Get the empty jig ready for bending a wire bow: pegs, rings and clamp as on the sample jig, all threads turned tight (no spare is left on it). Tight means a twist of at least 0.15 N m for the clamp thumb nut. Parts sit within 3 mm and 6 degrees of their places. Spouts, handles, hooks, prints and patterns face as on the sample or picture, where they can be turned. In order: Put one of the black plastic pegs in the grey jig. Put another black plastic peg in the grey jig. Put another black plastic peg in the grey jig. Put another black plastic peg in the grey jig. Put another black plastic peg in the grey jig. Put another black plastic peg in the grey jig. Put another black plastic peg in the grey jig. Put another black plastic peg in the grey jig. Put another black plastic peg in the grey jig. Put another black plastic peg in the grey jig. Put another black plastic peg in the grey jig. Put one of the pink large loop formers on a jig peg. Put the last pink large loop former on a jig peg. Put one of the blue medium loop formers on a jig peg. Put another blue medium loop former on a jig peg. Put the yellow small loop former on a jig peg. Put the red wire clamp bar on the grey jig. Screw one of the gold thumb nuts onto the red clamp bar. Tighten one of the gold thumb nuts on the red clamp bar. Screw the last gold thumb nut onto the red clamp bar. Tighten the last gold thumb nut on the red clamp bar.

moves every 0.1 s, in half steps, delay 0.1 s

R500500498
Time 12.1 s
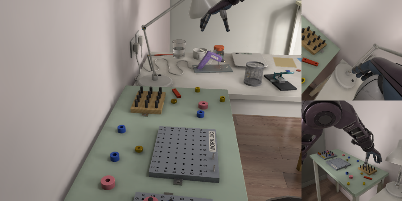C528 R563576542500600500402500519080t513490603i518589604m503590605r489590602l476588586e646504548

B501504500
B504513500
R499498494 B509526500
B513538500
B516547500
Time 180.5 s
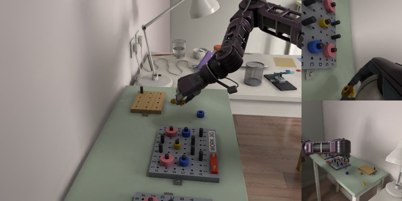C528 R524614463466581549414494450009t513523604i513554605m505538553r492535547l482535543e590554508

R511532553536486514500e541550521
R509550539534488514500e524556513
R507562521530490514500
R505562507521492509500e498556496
R502552500511496505500
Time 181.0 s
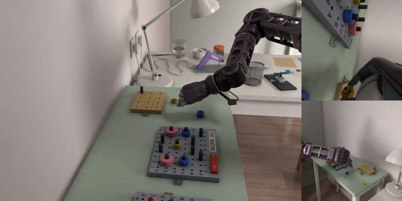C528 R525625472453561563420500441009t513523604i513554605m505538553r492535547l482535543e595567510

R500534498
R500516498
hold
hold
hold
R500500498
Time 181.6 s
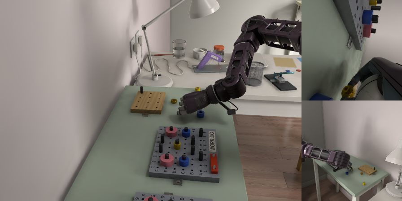C528 R525630472452560564420500440009t513523604i513554605m505538553r492535547l482535543e594570510

R500504498
R500508498
R502508498
R502506498
R500504498
R500504498
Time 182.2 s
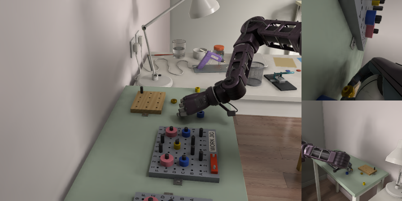C528 R525632472452560564420500440009t513523604i513554605m505538553r492535547l482535543e594571510

hold
R502502498
hold
hold
hold
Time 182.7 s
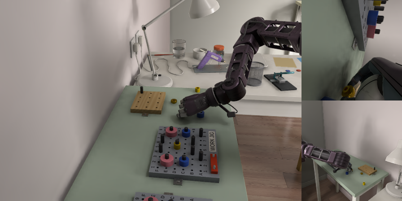C528 R525632472452560564420500440009t513523604i513554605m505538553r492535547l482535543e593571509

Rt501507499i501494499
Rt501500500i500499500
Rt500498500i500502500
Rt500496500i500504500
Rt500494500i500507500m500500502r500500501l500500501
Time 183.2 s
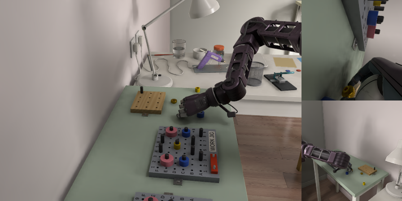C528 R525632472452560564420500440012t513522604i513556605m505538553r492535547l482535543e593571509

Rm500499504r500499505l501498502
Ri500504500m500500505r500499504l500499504
Rm500500505l500499503
Rm500500505r500500502
Rl500500501
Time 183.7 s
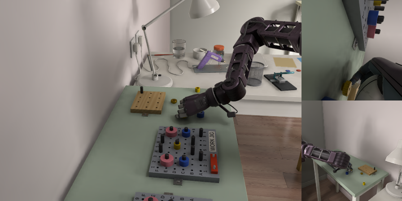C528 R525632472452560564420500440021t512516604i513562605m505537559r492534551l482533546e593571509

Rl500500501
Rm500500501r500500502l500500501
Rm500500501r500499503l501500503
hold
hold
hold
